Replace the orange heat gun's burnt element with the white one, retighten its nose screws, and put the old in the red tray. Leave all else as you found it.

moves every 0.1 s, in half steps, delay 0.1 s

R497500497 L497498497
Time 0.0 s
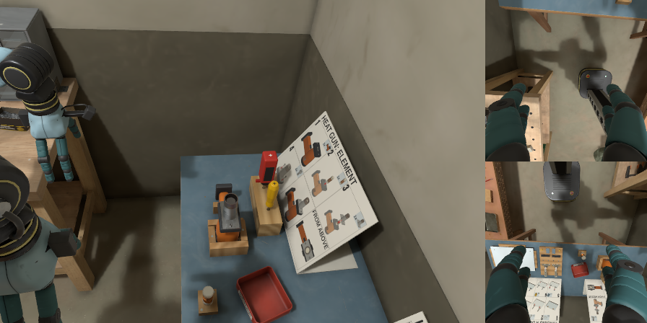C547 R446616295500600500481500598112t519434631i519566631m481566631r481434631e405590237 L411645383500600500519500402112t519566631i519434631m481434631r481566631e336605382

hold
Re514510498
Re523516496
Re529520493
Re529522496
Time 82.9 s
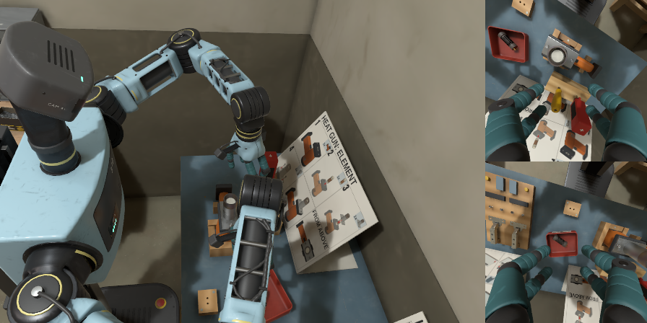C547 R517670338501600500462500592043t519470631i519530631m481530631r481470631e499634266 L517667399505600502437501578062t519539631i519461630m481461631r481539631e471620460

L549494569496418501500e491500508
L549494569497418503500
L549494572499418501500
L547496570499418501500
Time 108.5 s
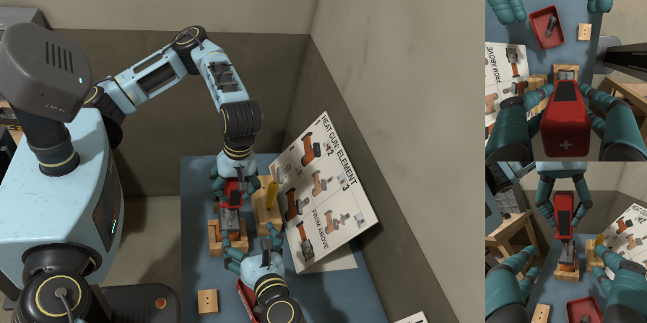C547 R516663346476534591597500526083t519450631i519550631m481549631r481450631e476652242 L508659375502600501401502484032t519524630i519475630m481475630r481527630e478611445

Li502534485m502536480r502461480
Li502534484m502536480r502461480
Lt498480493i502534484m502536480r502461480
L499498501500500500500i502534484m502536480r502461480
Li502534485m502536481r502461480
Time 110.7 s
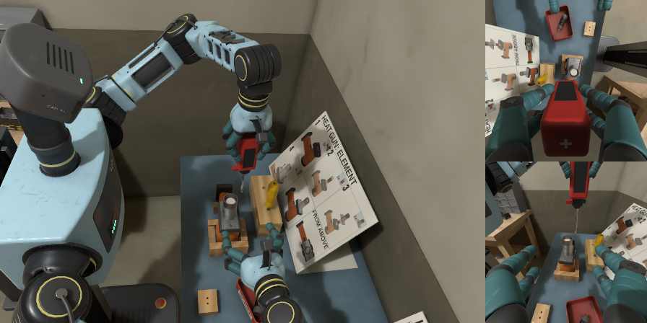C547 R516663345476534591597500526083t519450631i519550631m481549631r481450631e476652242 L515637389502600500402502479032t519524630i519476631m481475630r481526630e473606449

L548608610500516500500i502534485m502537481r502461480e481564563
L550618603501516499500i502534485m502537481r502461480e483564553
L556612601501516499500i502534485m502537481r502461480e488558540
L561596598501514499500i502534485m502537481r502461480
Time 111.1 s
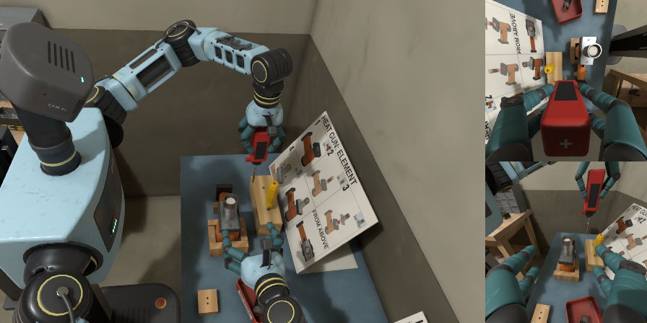C547 R516663346476534591597500526083t519450631i519550631m481549631r481450631e476652242 L525654410501600499401501489032t519524630i519476631m481475630r481526630e469618461

L559582589501510499500i502534485m502537481r502461480
L545570565501508499500i502534485m502537481r502461480
L526560541t500479493i502534485m502537481r502461480
L512546519i502534485m502537481r502461480
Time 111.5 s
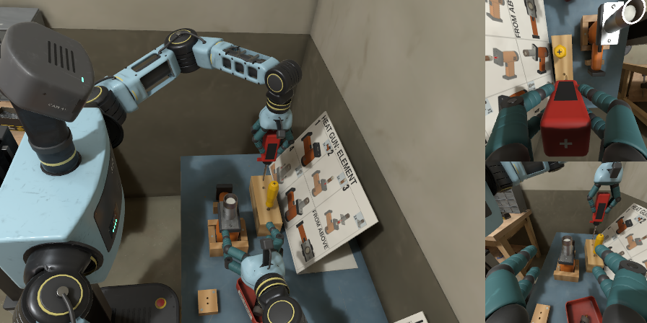C547 R517663346476534591597500526083t519450631i519550631m481549631r481450631e476652242 L533666422501600499400501494032t519524630i519476631m481475630r481526630e469623463

L502532509i502534485m502537481r502461480
L499518501t499479493i502534485m502537481r502461480
L497510500i502534485m502537481r502461480
Li502534485m502537481r502461480
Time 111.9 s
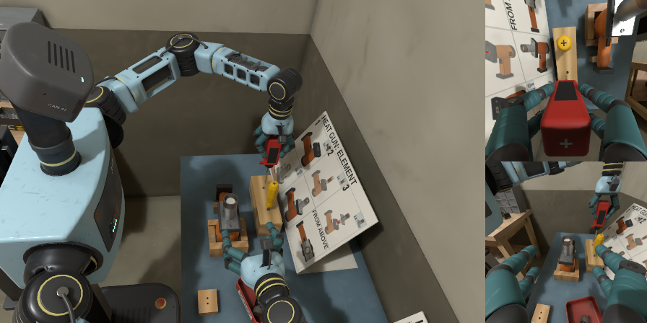C547 R516663346476534591597500526083t519450631i519550631m481549631r481450631e476652242 L535673425502600500400502495032t519524630i519476631m481475630r481526630e469626464

L497502500i502534485m502537481r502461480
Li502534485m502537481r502461480
Li502534485m502537481r502461480
Li502534485m502537481r502461480
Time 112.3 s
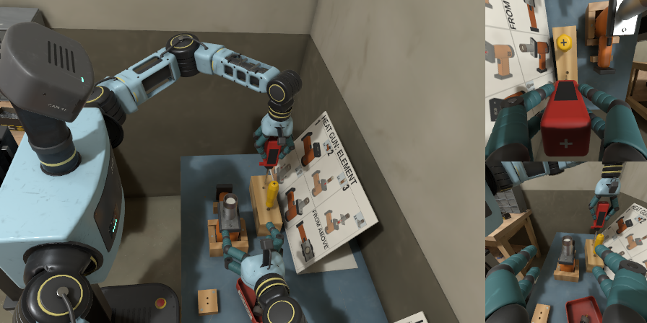C547 R516663346476534591597500526083t519450631i519550631m481549631r481450631e476652242 L535674425502600500400502495032t519524630i519476631m481475630r481526630e469626464

Li502534485m502537481r502461480
Li502534485m502537481r502461480
Li502534485m502537481r502461480
Li502534485m502537481r502461480
Li502534485m502537481r502461480
L497496497499498501500i502534484m502537481r502461480
L496496493497498500500i502534484m502537481r502461480
L496496493497496500500i502534484m502537481r502461480
L496498493497498500500i502534484m502537481r502461480
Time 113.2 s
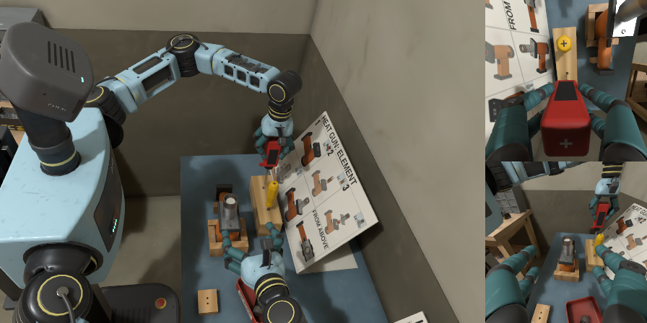C547 R516663346476534591597500526083t519450631i519550631m481549631r481450631e476652242 L535674424501600499400501494032t519524630i519476631m481475630r481526630e469626464

Li502534484m502537481r502461480
Li502534484m502537481r502461480
L496496498i502534484m502537481r502461480
L496496498500498500500i502534484m502537481r502461480
Li502534484m502537481r502461480
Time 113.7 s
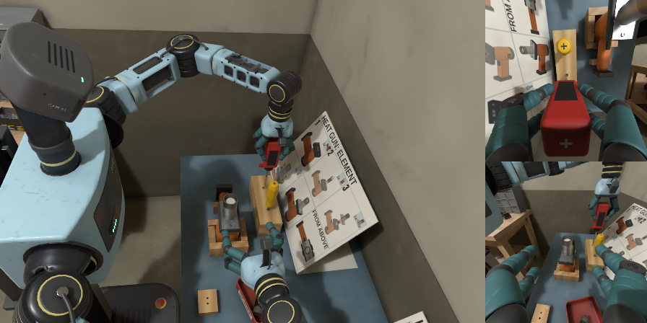C547 R516663346476534591597500526083t519450631i519550631m481549631r481450631e476652242 L535674423501600498400501494032t519524630i519476631m481475630r481526630e469627464

Li502534484m502537481r502461480
Li502534484m502537481r502461480
Li502534484m502537481r502461480
Li502534484m502537481r502461480
Li502534484m502537481r502461480
Li502534484m502537481r502461480
L497498500i502534484m502537481r502461480
L497500500i502534484m502537481r502461480
L497502500i502534484m502537481r502461480
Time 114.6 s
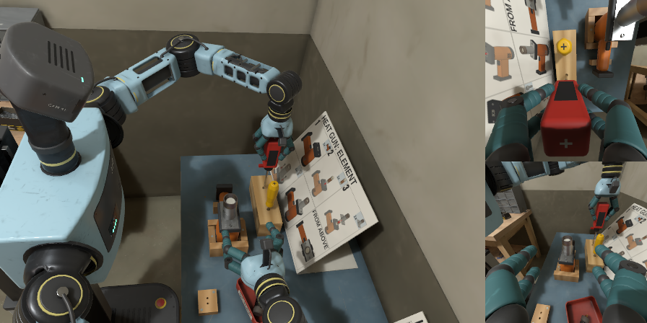C547 R516663346476534591597500526083t519450631i519550631m481549631r481450631e476652242 L535674423501600498400501493032t519524630i519476631m481475630r481526630e469627464

L497504500i502534484m502537481r502461480
L497508500i502534484m502537481r502461480
L497510500i502534484m502537481r502461480
L497512500i502534484m502537481r502461480
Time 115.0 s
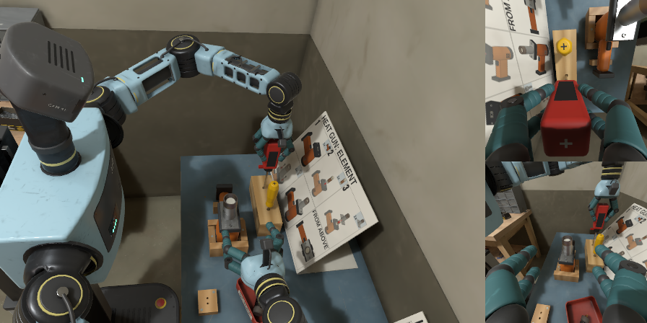C547 R516663346476534591597500526083t519450631i519550631m481549631r481450631e476652242 L535675423501600498400501493032t519524630i519476631m481475630r481526630e469627464

L496510501i502534484m502537481r502461480
L496506501i502534484m502537481r502461480
Li502534484m502537481r502461480
Li502534484m502537481r502461480
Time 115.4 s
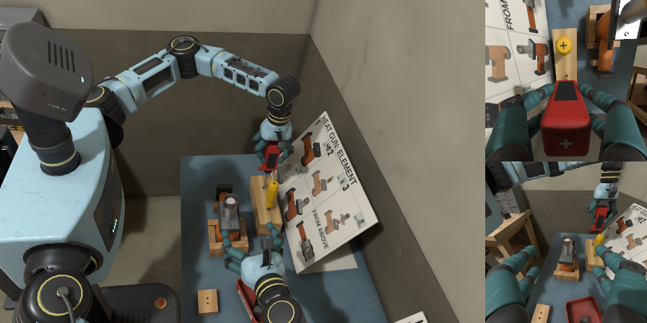C547 R516663346476534591597500526083t519450631i519550631m481549631r481450631e476652242 L535677423501600498400501493032t519524630i519476631m481475630r481526630e469628465

Li502534484m502537481r502461480
Li502534484m502537481r502461480
L497498500i502534484m502537481r502461480
L497512500i502534484m502537481r502461480
L497532500i502534484m502537481r502461480
L497550500i502534484m502537481r502461480e501516501
L497560500i502534484m502537481r502461480e501518501
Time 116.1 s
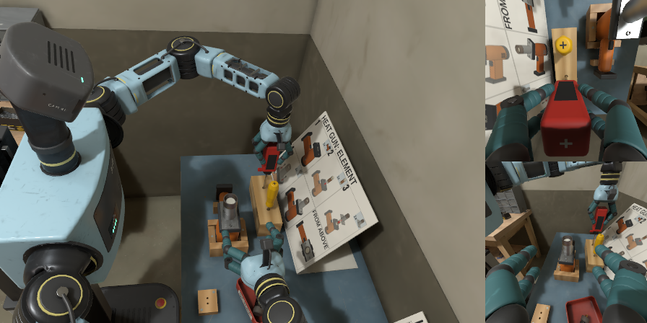C547 R516663346476534591597500526083t519450631i519550631m481549631r481450631e476652242 L535681423501600498400501493032t519524630i519476631m481475630r481526630e469630465

L497560500i502534484m502537481r502461480e503518500
L497554500t499482494i502530488m501532485r501466485e504518499
L497536500t500492498i501513496m501514496r501485496e504514499
Lt500501500i500499500m500499500r500501500e500506500
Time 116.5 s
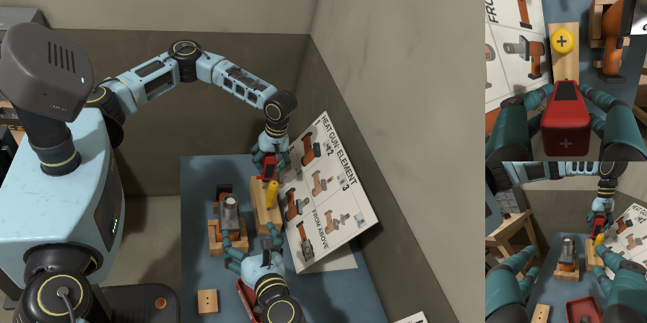C547 R517663346476534591597500526083t519450631i519550631m481549631r481450631e476652242 L535689423501600498400501493032t519524630i519476631m481475630r481526630e469632465

Lt500503500i500497500m500497500r500503500
Lt500505500i500496500m500496500r500504500
Lt500508500i500492500m500493500r500507500
Lm500493501
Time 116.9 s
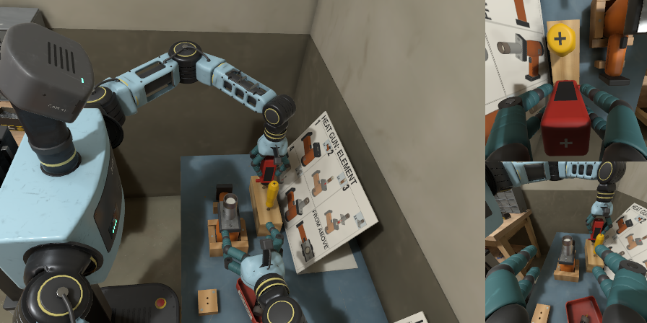C547 R516663346476534591597500526083t519450631i519550631m481549631r481450631e476652242 L535692423501600498400501493041t519528630i519472631m481471630r481530630e469632465

Li500495500m500496501r500503501
Lt499504501i500496500m500496501r500503501
L497478500t499506500i500494500m500495500r500505500
L497450500t500505500m500495500r500505500
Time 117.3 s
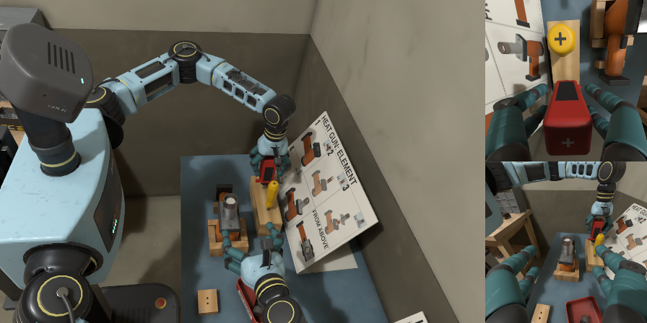C547 R516663346476534591597500526083t519450631i519550631m481549631r481450631e476652242 L535692423501600498400501493052t519534631i519466631m481466631r481535631e469632465

L497410500t500503500
L494378500
L472374496
L441390491e471462515
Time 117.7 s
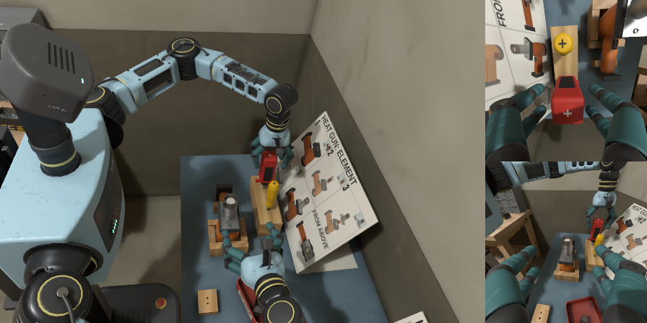C547 R516663346476534591597500526083t519450631i519550631m481549631r481450631e476652242 L535681423501600498400501493062t519539631i519461631m481461631r481539631e469629465

L409424488e455472530
L389452484e441482539
L394476487499500501500
L414488488
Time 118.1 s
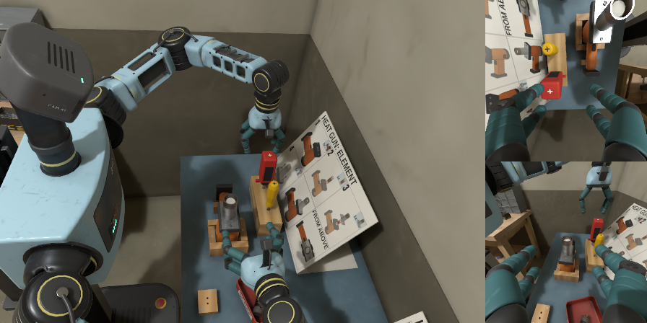C547 R516663346475534591597500526083t519450631i519550631m481549631r481450631e476652242 L524666422502600498400502493062t519539631i519461631m481461631r481539631e462624469

L445494493
L472498496
hold
hold
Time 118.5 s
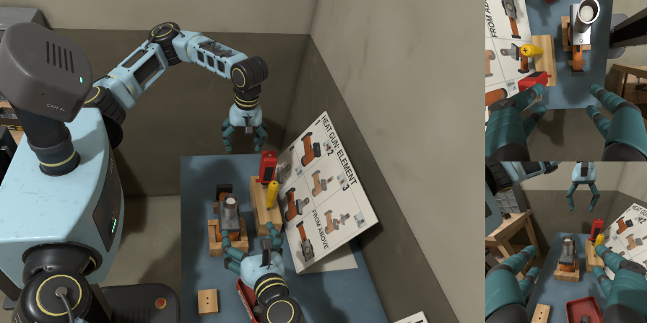C547 R516663346476534591597500526083t519450631i519550631m481549631r481450631e476652242 L513664420502600497400502493062t519539631i519461631m481461631r481539631e456624473

hold
hold
hold
hold
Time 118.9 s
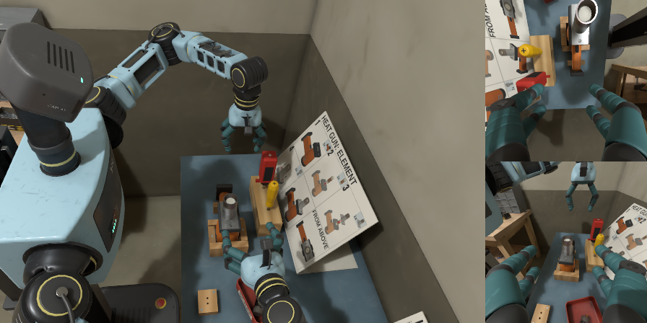C547 R516663346476534591597500526083t519450631i519550631m481549631r481450631e476652242 L513664420501600497400501493062t519539631i519461631m481461631r481539631e456624473

hold
hold
hold
hold
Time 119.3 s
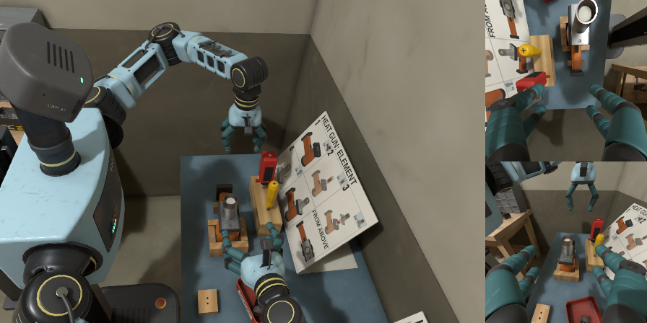C547 R516663346476534591597500526083t519450631i519550631m481549631r481450631e476652242 L513665420501600497400501493062t519539631i519461631m481461631r481539631e456624473

done
